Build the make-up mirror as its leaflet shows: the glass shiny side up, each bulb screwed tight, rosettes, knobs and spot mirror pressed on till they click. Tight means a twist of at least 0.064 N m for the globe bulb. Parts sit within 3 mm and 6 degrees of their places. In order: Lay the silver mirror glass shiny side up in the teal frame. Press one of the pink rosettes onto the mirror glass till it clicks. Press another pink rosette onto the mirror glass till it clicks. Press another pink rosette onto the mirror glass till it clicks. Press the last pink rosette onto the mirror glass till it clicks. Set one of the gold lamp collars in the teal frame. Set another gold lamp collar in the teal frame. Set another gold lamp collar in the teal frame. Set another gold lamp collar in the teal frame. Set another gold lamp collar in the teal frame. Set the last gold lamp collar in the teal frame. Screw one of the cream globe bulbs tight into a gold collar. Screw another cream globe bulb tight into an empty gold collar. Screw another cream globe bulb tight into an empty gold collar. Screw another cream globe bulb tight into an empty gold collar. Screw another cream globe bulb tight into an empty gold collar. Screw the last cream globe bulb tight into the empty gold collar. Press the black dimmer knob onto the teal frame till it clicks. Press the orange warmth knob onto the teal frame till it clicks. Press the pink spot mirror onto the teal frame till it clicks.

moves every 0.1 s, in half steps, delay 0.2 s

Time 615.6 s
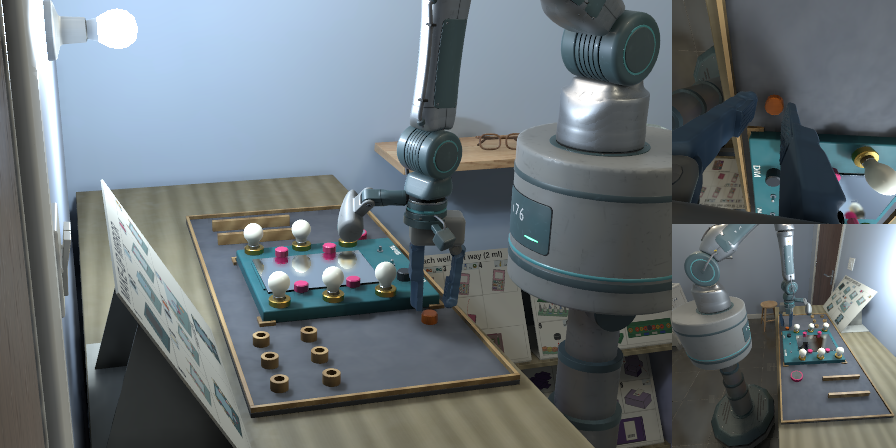C520 R536659587500600500400500498034e551500598

R502516501
R502508501
hold
hold
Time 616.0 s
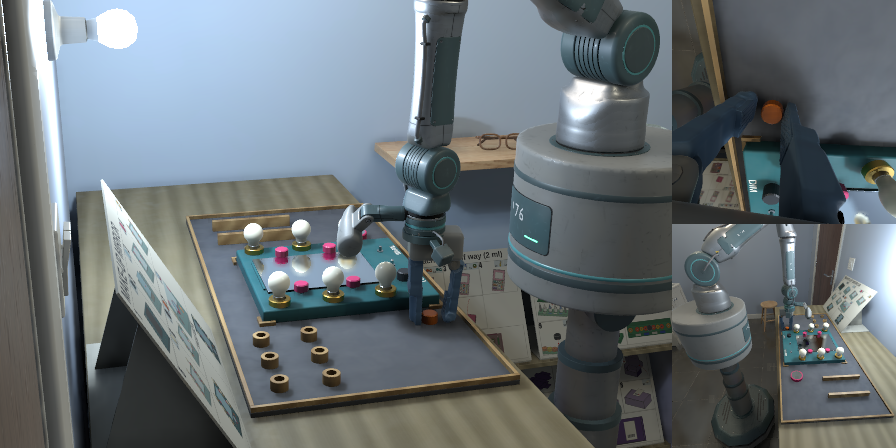C520 R535664588500600500400500498034e547506596

R502504501500500500482
hold
hold
hold
hold
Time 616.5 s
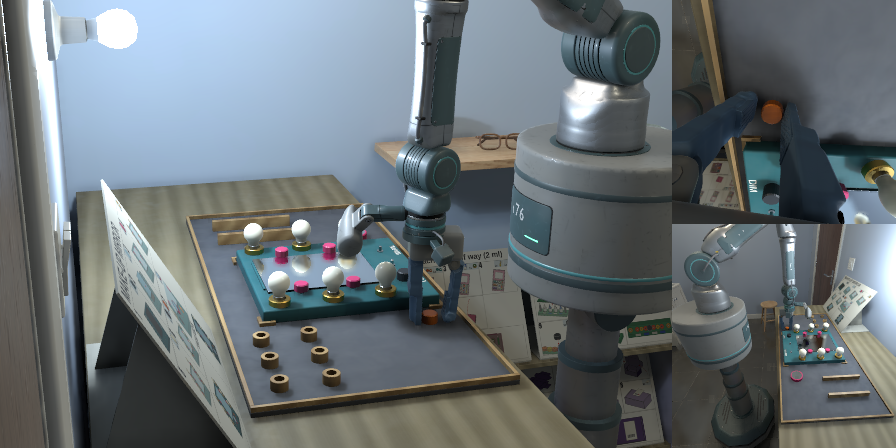C520 R535664588500600500400500498031e547506596

hold
R502494501
R502478501
R502450501
